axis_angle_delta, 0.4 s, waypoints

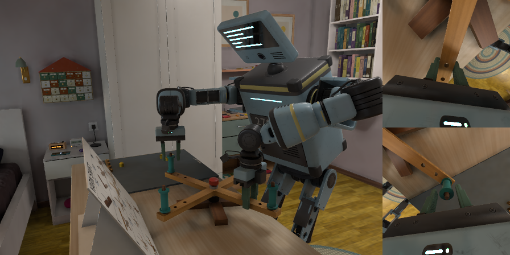R 572 -99 129, 0 -2 -100, 89 -46 1, 44. L 494 254 59, 0 0 -100, -98 -22 0, 32. Base. Camera 1079 838 482, -53 -82 -22, -84 55 -3

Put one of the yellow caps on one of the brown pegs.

right position: -0.8 -1.7 5.2; rotation: 0.34 0.93 0.15 0.1
left position: 0.0 0.0 0.1; rotation: -0.95 -0.27 0.13 0.3; gripper: 2.3
